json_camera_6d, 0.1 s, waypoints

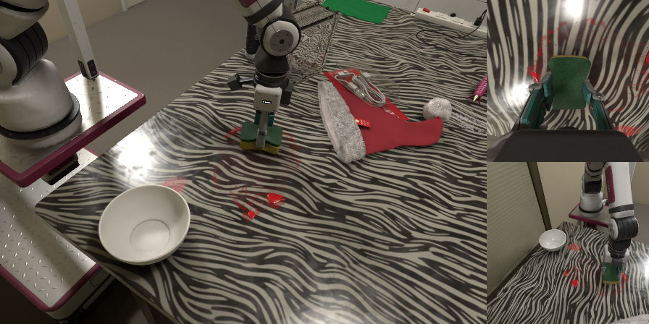R 44 -70 743, -7 65 75, -15 74 -66, 48. Camera 547, 8 -66 -75
{"arm": {"position": [0.044, -0.070, 0.743], "rotation": [0.987, 0.154, -0.048, -0.148, 0.740, -0.656], "gripper": 0.048}}

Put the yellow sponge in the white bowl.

{"arm": {"position": [0.052, -0.029, 0.671], "rotation": [0.987, 0.155, -0.052, -0.151, 0.740, -0.656], "gripper": 0.046}}
